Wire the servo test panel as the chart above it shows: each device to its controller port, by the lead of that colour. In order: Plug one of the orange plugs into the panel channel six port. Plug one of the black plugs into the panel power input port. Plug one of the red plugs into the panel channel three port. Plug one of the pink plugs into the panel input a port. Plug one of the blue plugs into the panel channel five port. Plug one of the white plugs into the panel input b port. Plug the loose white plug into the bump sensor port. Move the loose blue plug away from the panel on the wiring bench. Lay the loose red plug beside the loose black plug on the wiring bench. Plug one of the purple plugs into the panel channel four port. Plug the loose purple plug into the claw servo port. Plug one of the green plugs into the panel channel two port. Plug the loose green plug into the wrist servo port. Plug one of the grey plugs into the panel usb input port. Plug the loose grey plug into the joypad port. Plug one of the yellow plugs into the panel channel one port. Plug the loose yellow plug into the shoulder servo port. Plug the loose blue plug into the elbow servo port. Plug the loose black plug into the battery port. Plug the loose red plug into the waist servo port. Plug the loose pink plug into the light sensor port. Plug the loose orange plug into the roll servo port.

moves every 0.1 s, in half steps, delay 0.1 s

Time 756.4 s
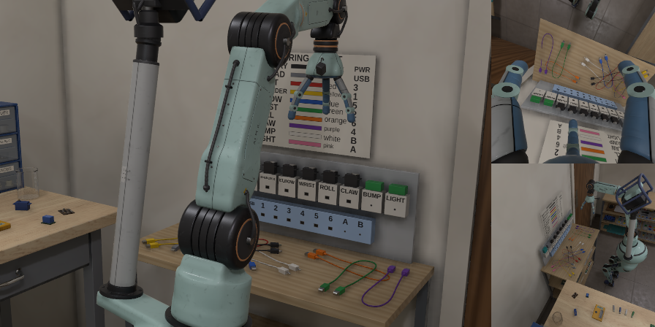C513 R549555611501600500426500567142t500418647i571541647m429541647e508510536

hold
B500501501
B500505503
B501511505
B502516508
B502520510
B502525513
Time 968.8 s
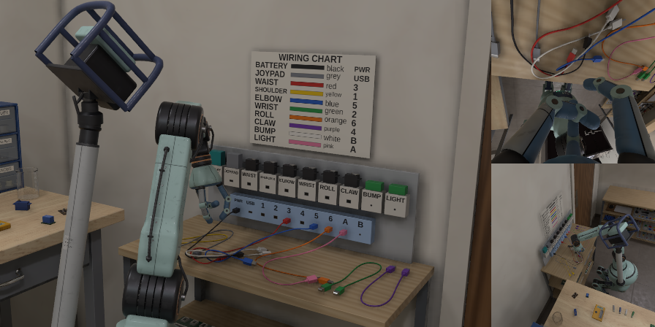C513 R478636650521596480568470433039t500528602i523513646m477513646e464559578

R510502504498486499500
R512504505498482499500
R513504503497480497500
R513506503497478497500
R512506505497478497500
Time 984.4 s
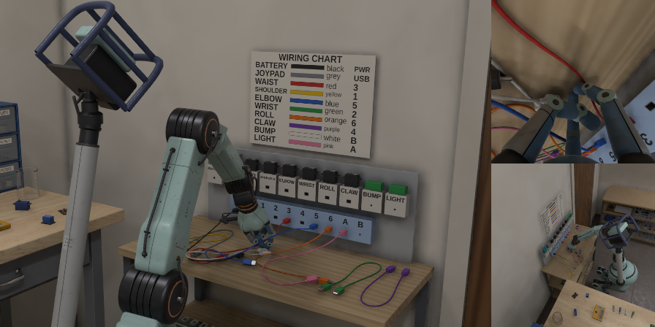C513 R513665676530590532562456566016t500528600i507505646m491505647e471563587

R465502520i503500500
R465500520i504500500m500499500
R478490510i503499501m501498500
R493478496t500500499i500500501m501497500
R503466481500502500500t500499498m500499500
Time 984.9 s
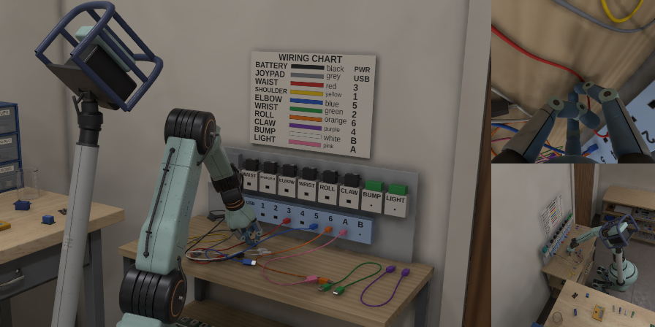C513 R505664680530590532562456566017t500528602i511505647m491505647e469563587

R509460474500506500500i498500500m500501500
R512456468500510500500t500500499
R510458467499510502500
R509464471499510502500t500500501
R508472478498508499500
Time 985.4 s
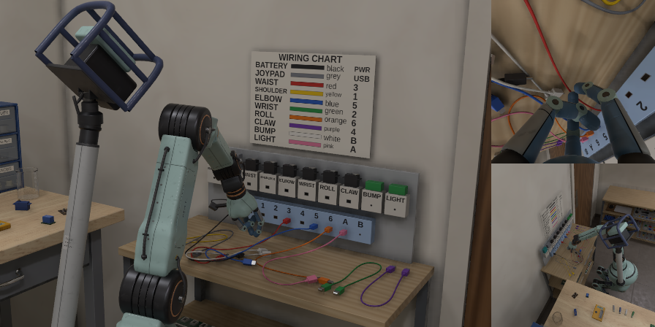C513 R507653672531590530566457561016t500528601i509505647m492505647e467559577

R505484488t500500502
R501494496500502500500
hold
R500500500t500500499
Rt500500498
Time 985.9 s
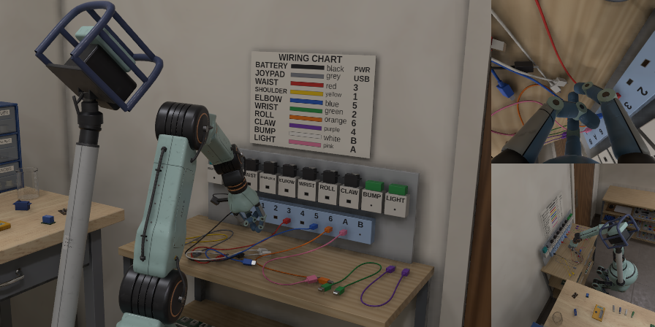C513 R508650669533590529568457559016t500528601i509505647m492505647e466558575

hold
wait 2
R511506499500502500500t500500501
R526512501500504500500
R536518502501506498500t500500502
R541520501501508498500t500500501
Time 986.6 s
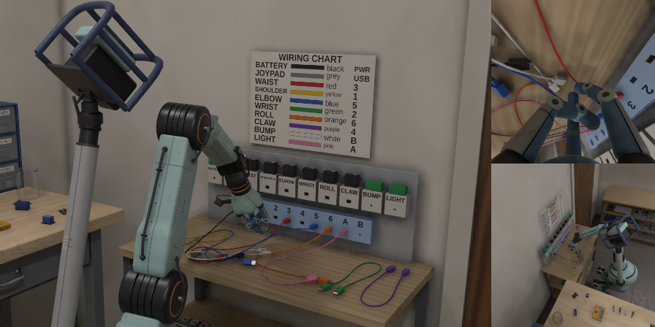C513 R513652669534590528569456557016t500528602i509505647m492505647e468559578

R540520500501508498500
R534522500501506498500t500500499
R521528500t500500498
R508532499500502497500
R501532498
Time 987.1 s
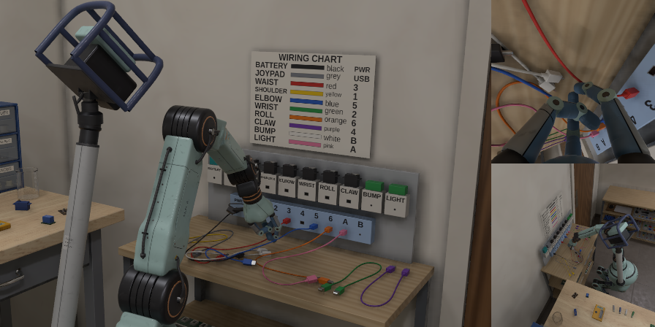C513 R520658670535590527572456554016t500528601i509505647m492505647e470561582

R499530502
R500528500t500500501
R500520500
R498510499t500500502
R500504500
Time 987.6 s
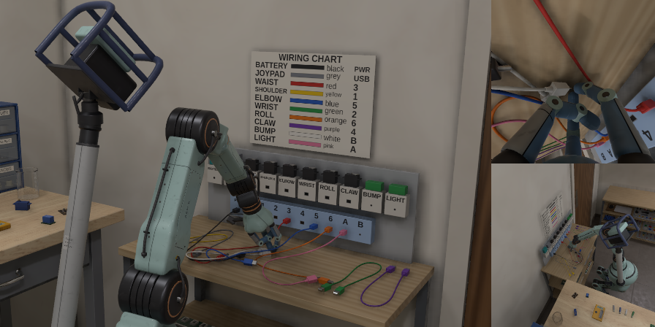C513 R520665670536589527571455554016t500528602i509505647m492505647e471563585

R500502500
Rt500500498i500499499
Ri509505500m492504500
Ri508504499
Ri508505499m491504499
Ri510506500m492504498
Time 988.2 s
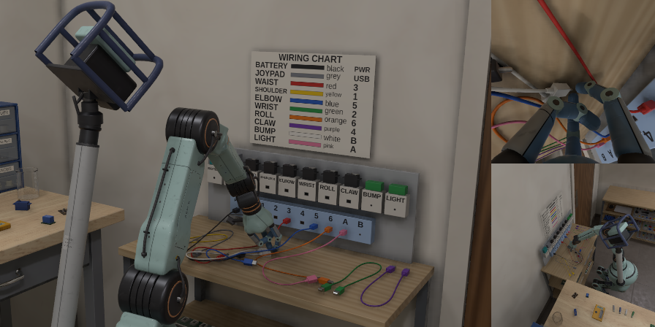C513 R520666670536589527571455554025t500528600i515508646m486508646e471563585

Rt500500501m491505500
Rt500500502i506503501
Rm496503502
hold
hold
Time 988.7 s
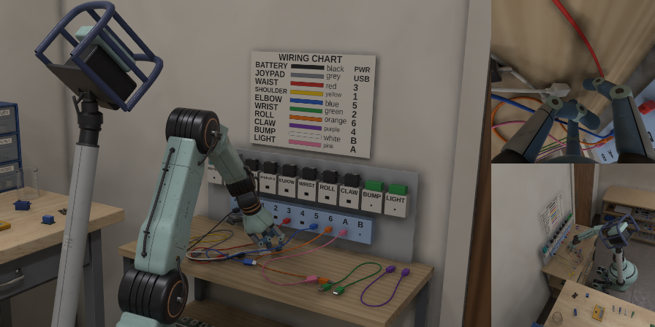C513 R520666670536589527571455554038t500528602i523513646m477513646e471563585

hold
R496500499
R490502496
R484502494
R482502493
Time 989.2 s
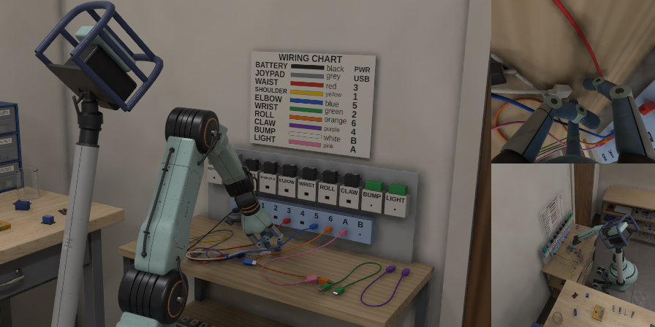C513 R518666669536589527571455554038t500528602i523513646m477513647e471562584

R485500493
R487500491
R485500490
R485500490
R485500490
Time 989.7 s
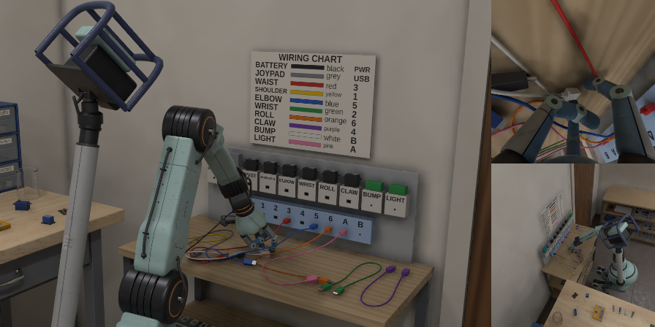C513 R514666666536589527571455554038t500528602i523513646m477514647e469561582

R486500488
R492498491
R498498493
hold
R500500497
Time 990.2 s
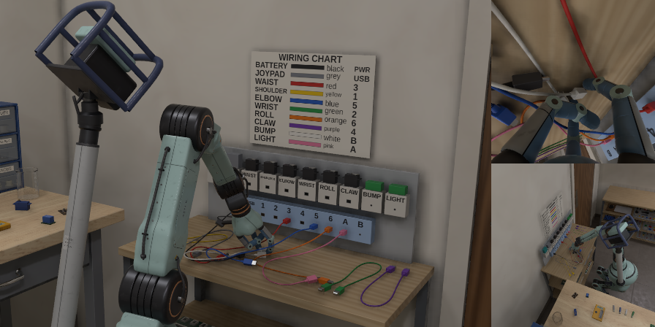C513 R512666664536589527571455554038t500528602i523513646m477514647e468560580

hold
hold
hold
Ri491495500m508495500
Ri485492495m514491495
Ri483491492m517490492
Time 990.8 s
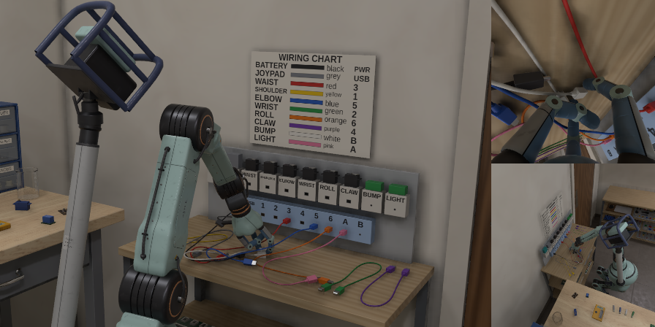C513 R512666664536589527571455554034t500528602i520511647m480512647e468560580

Ri483491491m516490491
Ri483492490m516491490
Ri482495489m517493489
Ri482498490m518496490
Ri483500491
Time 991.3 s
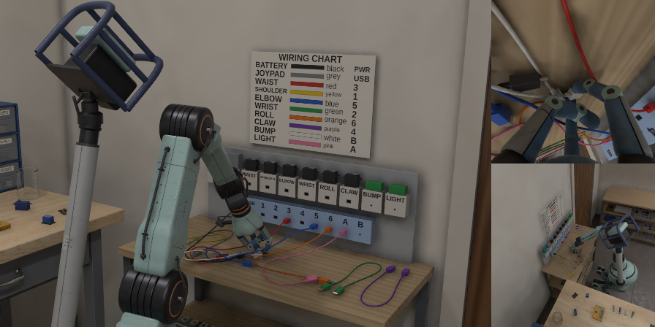C513 R512666664536589527571455554021t500528602i512501642m486503643e468560580

hold
hold
R500490500
R500474500
R501450498502498501500
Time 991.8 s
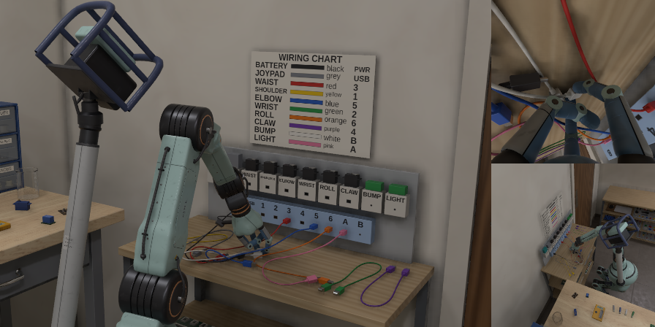C513 R512664664536589527571455554021t500528602i512501642m486503643e468559578

R504430498503496500500
R507414498503492497500
R510406495501488496500
R511400494503486497500
R511398494503486497500
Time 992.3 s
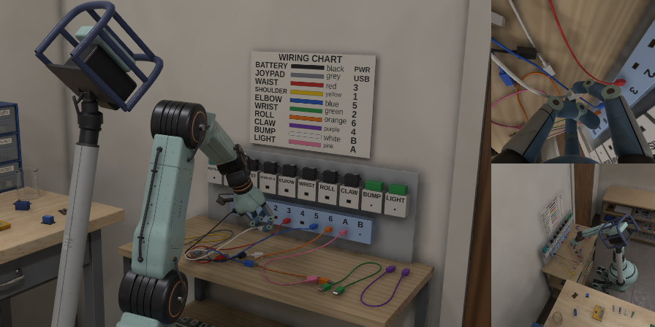C513 R514642663536588531566452558021t500528602i512501642m486503643e464556566

R511396494503486497500
R514396493503486497500
R514398493503486497500
R514398493504486495500
R514398493504486495500
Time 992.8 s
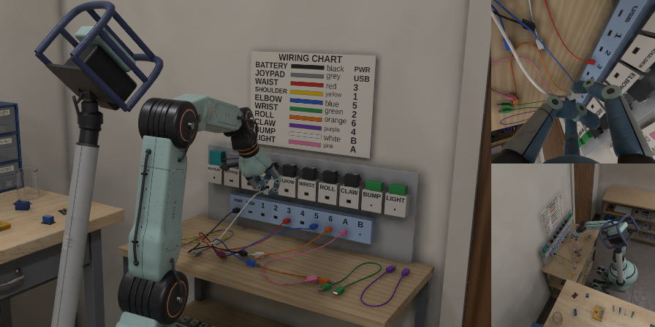C513 R517613661534586539556449565021t500528602i512501642m486503643e460554558

R512400492503486497500
R512396495504486498500
R512396495505486497500
R514394493507488495500
R511394494509492492500
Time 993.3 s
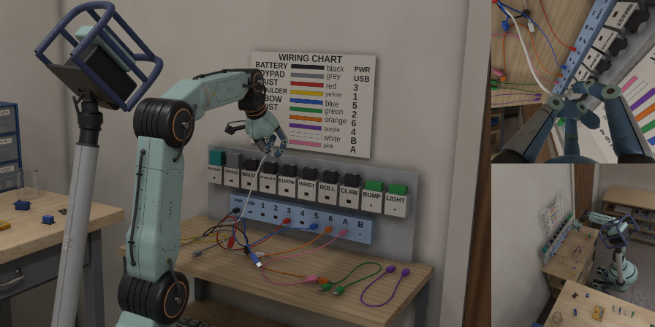C513 R521585660531583547546444569021t500528602i512501642m486503643e458554559

R511390494513494490500
R511390494516498490500
R510392495516500490500
R510400495515500489500
R508412497515500489500
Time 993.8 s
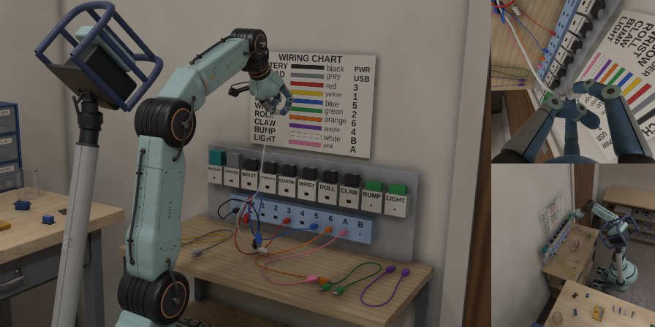C513 R523555658535573558539432563021t500528602i512501642m486503643e460555562

R508422497513500490500
R507432498511500494500
R506440500511500494500
R504454498510500495500
R503472497505500497500
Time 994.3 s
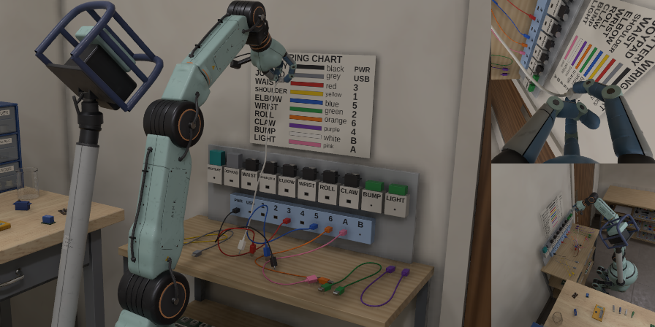C513 R525535658540564566533423554021t500528602i512501642m486503643e463556567

R501486498
hold
hold
hold
hold
